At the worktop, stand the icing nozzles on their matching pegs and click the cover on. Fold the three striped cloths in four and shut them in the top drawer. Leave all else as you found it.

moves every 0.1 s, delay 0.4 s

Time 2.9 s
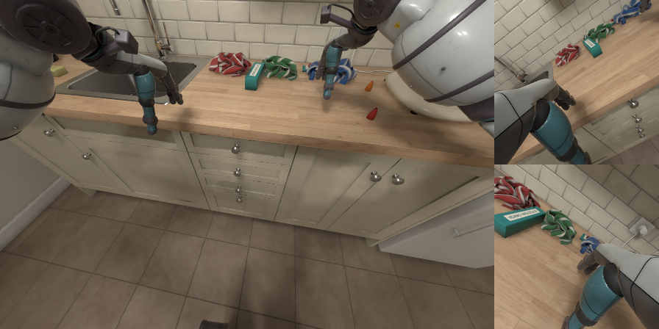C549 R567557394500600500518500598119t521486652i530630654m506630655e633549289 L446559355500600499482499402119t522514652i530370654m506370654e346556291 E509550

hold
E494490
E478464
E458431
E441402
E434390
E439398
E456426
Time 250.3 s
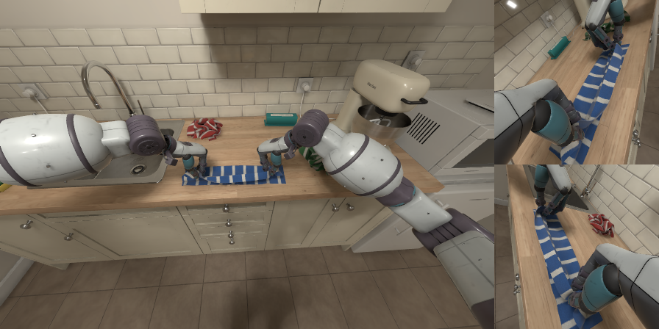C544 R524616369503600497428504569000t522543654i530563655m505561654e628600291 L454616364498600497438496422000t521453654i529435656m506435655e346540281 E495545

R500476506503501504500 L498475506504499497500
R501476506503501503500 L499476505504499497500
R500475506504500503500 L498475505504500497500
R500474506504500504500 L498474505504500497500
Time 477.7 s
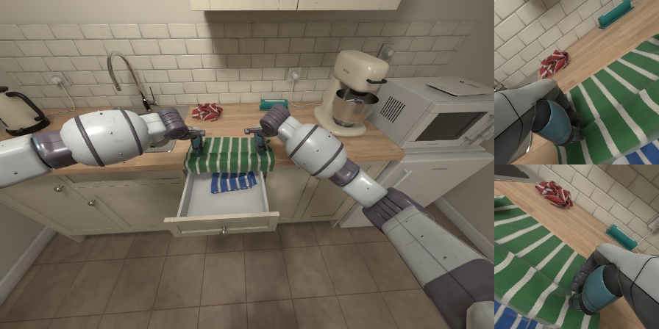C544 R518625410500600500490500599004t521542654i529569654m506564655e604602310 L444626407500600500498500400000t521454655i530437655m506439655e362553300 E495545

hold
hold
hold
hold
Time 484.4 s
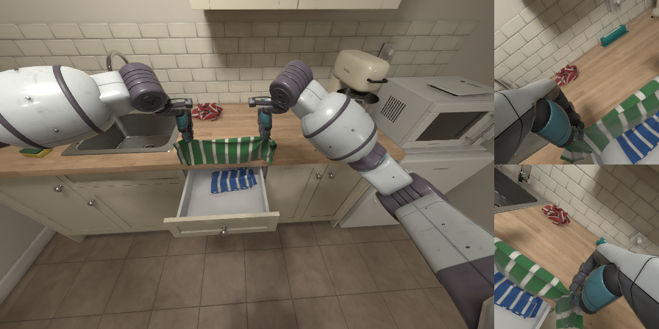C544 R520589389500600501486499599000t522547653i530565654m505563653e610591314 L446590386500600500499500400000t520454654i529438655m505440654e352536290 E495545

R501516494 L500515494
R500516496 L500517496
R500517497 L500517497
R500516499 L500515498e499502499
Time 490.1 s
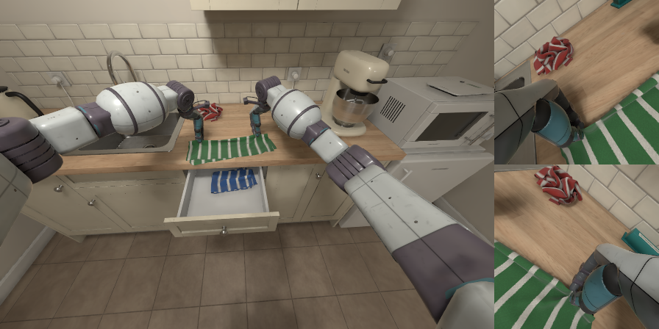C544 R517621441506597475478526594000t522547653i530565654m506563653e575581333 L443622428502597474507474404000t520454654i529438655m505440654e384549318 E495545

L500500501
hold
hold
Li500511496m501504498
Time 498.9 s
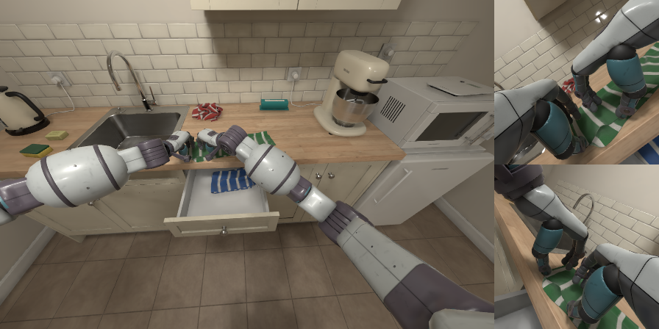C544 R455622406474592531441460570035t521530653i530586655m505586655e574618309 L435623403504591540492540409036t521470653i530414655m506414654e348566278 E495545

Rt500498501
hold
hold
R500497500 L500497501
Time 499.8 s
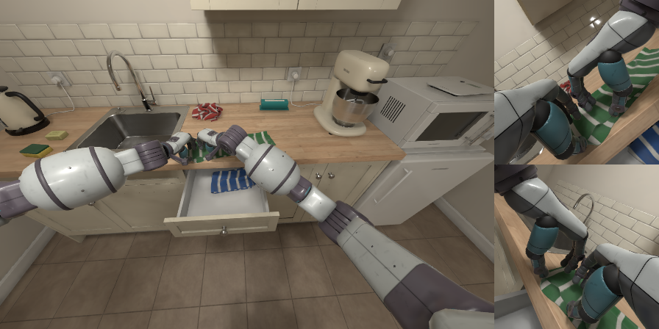C544 R455621405474592531441460570037t521529653i530586655m505586655e574618309 L437622401505591540488540409036t521470653i530414655m506414654e347566276 E495545

R526480499499503499500 L487481499495505501500
R538480499498504499500 L482481499494505501500
R547481498498504498500e534489498 L480480498494505501500
R552481498498504498500e539487497 L479480497494505501500
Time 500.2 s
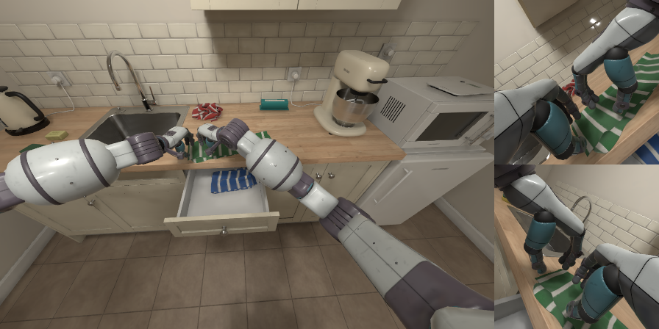C544 R458614405475592531442461571036t521529654i530586655m505586655e576615311 L435614400506592538485538409036t521470653i530414655m506414654e345559275 E495545

R553484498498503498500 L480482498494505501500
R552487499497503498500 L481485499494505501500
R550490499498504499500 L484486500496504500500e496484495
R548492499498505499500 L487487500498502500500
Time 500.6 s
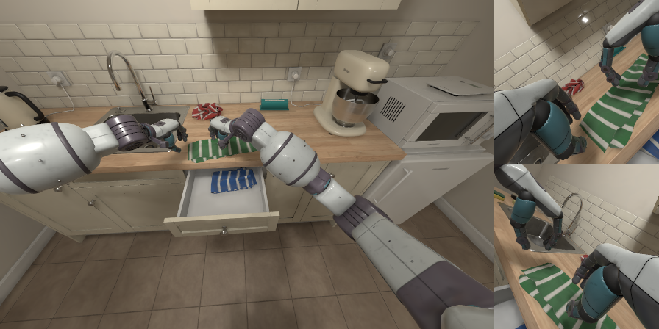C544 R476606404479593530446463575036t521529654i530586655m505586655e590611310 L427606399507595530478531408036t521470653i530414655m506414654e341550272 E495545

R548494498498504499500 L487488500498501501500
R548492499498504499500 L487487500498501501500
R549494500498504499500 L488489500498502500500
R549494500498504499500e533487484 L488489501
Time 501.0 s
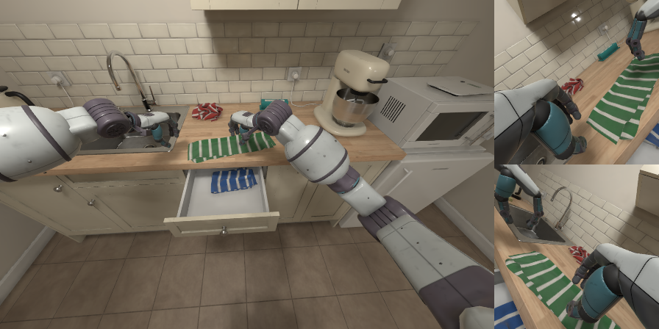C544 R498601403482594529450466579036t521529654i530586655m505586655e605608305 L420600399508597524472525407036t521470653i530414655m506414654e340543269 E495545

R549495499498505499500e534486483 L488489502499501500500
R550494499499505499500 L489490502498501501500
R551496499498504499500 L489492502498502501500
R552495500498504499500 L489490503
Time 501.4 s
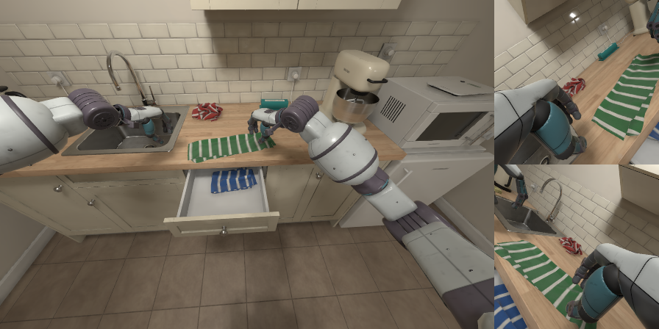C544 R519598402485595528454468583036t521529654i530586655m505586655e618603298 L415595399508597522470523407036t521470653i530414655m506414654e338541268 E495545

R553497499498504499500 L490491503499501500500
R553497499499505499500 L491493503498501500500
R554497499499505499500 L491494504498501501500
R554497500499504499500 L492495504498502501500
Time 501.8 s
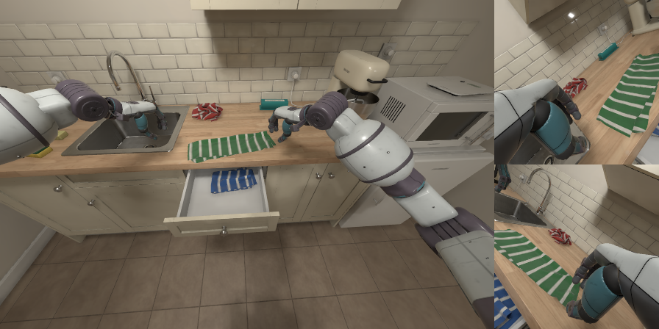C544 R540596401487596527459470586036t521529654i530586655m505586655e632598290 L410591400507598520468521408036t521470653i530414655m506414654e338539267 E495545

R551498500498504499500 L493495504
R546499500498504500500 L494496504499501500500
R536500500499503500500 L496498503
R526500500500502499500 L497499502
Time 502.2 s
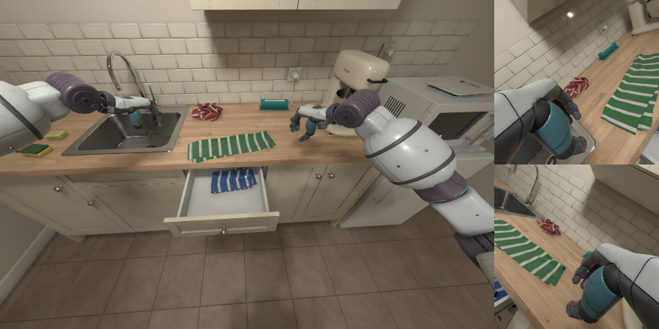C544 R563594400490596526464472589036t521529654i530586655m505586655e644591279 L406588401507598517466519408036t521470653i530414655m506414654e338538268 E495545

R514500500 L498500502
hold
hold
hold
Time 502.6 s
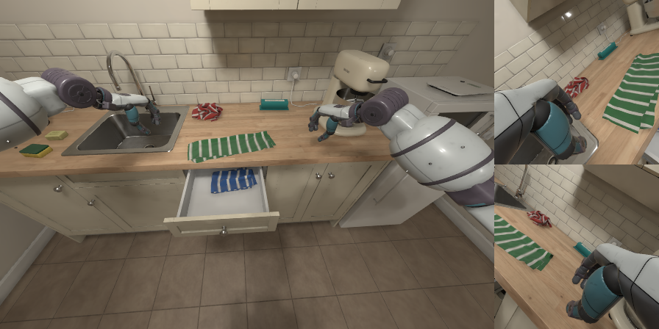C544 R579594400492596525468473591036t521529654i530586655m505586655e651585271 L404587403507598516465518408036t521470653i530414655m506414654e339538268 E495545

L512500504499504501500t500502500i500498500m500498500e505496510
L524501509498508502500t500505500i500494500m500495500
L537503514498512502500t500507500i500492500m500493500
L544508517498515502500i500494500
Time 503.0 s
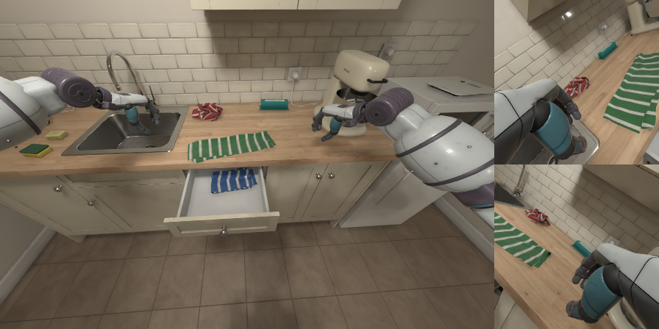C544 R580594400492596525468473591036t521529654i530586655m505586655e652585271 L404587403507598516465518408036t521470653i530414655m506414654e339538268 E495545

L547508518498516502500e522503537
L547508517497516502500e525502538
L545509515497516502500e527505537
L545509514498516502500e528507535
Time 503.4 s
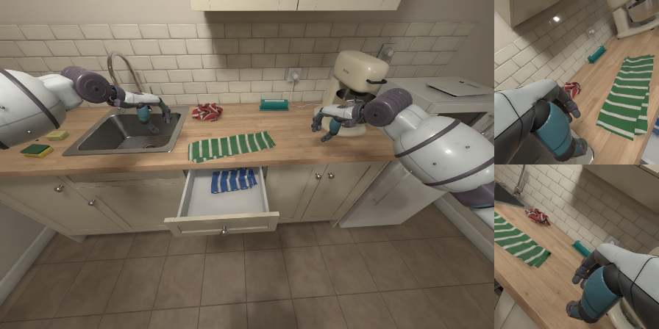C544 R580595400492596525468474591036t521529654i530586655m505586655e651585271 L416589407507599513453515413047t521476653i530408655m506408654e343538276 E495545

L544512513498516501500e529509534
L544513512498516501500e531509533
L543513511498516502500e533509532
L544513509498515502500e534508531
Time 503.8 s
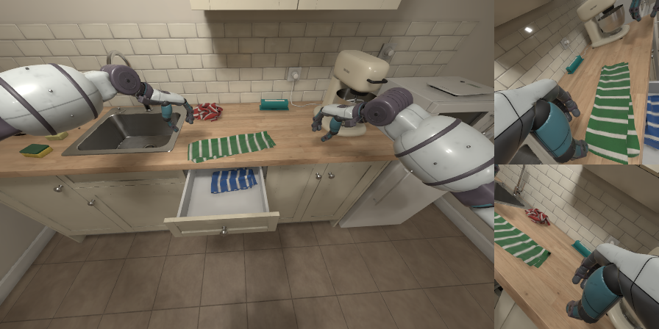C544 R580594400492596525468474591036t521529654i530586655m505586655e651585271 L438593414506600508431510429051t521477653i530406655m506406654e357540296 E495545

L546518508498513502500e536510530
R500500500 L548518509499512503500e538510528
L547519509500512503500e539510527
L543523507499513502500e539512524
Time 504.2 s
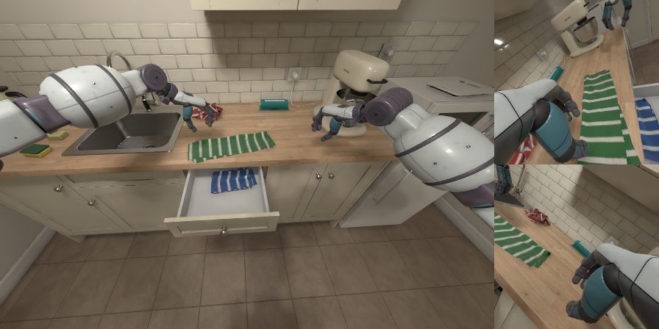C544 R580594400492596525468474591036t521529654i530586655m505586655e651585271 L454597417505600504417506444051t521477653i530406655m506406654e367543306 E495545

L535525505499512502500
L527523504499511502500
L515523502500508502500
L506521501500504501500
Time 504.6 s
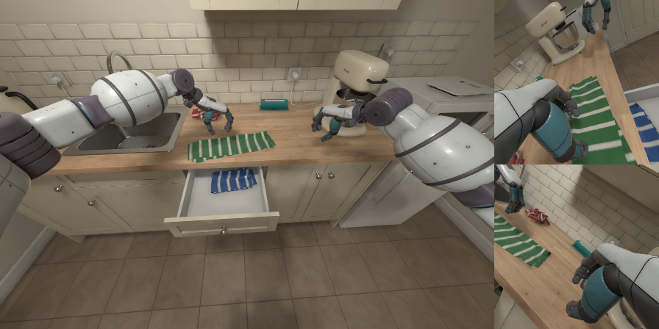C544 R580594400492596525468474591036t521529654i530586655m505586655e651585271 L475607420502600500407502463051t521477653i530406655m506406654e387548320 E495545

L501517500
L500513499
L500507499
L500502500
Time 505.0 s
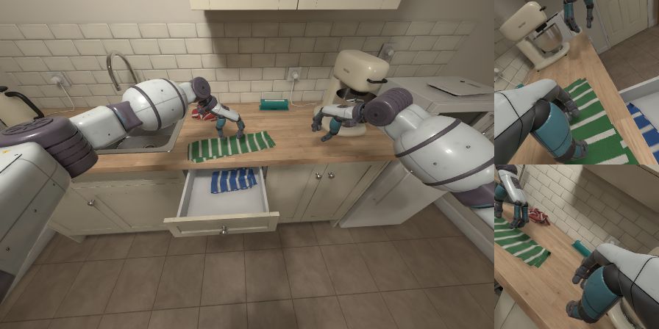C544 R580594400492596525468474591036t521529654i530586655m505586655e651585271 L483616421500600500403499474051t521477653i530406655m506406654e396553324 E495545

hold
hold
L499502501
L499505501
